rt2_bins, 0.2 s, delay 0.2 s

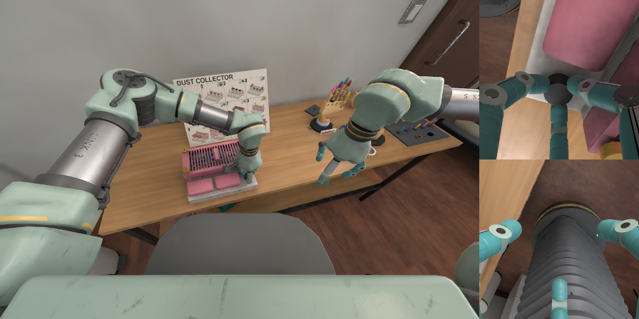R 370 -270 190, 0 0 -100, -97 -26 0, 80, tips 0 -48 147, 41 24 147, -42 25 147. L 438 -32 58, 1 0 -100, 42 91 0, 22, tips 0 17 145, 16 -9 146, -18 -10 146. Base. Head 0 52. Camera 101 -2 590, 61 0 -79, 0 -100 0

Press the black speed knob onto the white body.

0 128 128 128 128 128 128 111 128 128 128 128 128 128 128 128 128 128 128 124 128 128 128 211 128 128 128 128 129 127 128 128 128 128 128 128 128 128
